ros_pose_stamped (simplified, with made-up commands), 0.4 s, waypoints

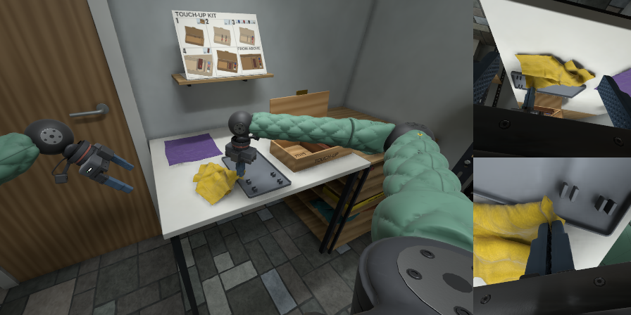R 621 -414 63, 0 0 -100, -93 -37 0, 2. L 717 -48 146, -12 -60 -79, 98 -20 0, 110. Base. Head -35 32. Camera 135 -54 523, 69 -48 -54, -57 -82 0
right_pose: {position: {x: 0.6214, y: -0.4144, z: 0.0628}, orientation: {x: -0.829, y: 0.559, z: 0.002, w: 0.000}}
right_gripper: {position: 0.0023}
left_pose: {position: {x: 0.7170, y: -0.0475, z: 0.1463}, orientation: {x: 0.733, y: 0.599, z: -0.250, w: 0.205}}
left_gripper: {position: 0.1098}
base: {forward: 0.0000, left: 0.0000, turn_left: 0.000}
head: {pan: -0.611, tilt: 0.560}

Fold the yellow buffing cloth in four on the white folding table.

right_pose: {position: {x: 0.6212, y: -0.4159, z: 0.0635}, orientation: {x: -0.821, y: 0.570, z: 0.016, w: 0.016}}
right_gripper: {position: 0.0000}
left_pose: {position: {x: 0.7086, y: -0.0643, z: 0.1420}, orientation: {x: 0.751, y: 0.589, z: -0.231, w: 0.189}}
left_gripper: {position: 0.0928}
base: {forward: 0.0000, left: -0.0001, turn_left: 0.000}
head: {pan: -0.609, tilt: 0.560}
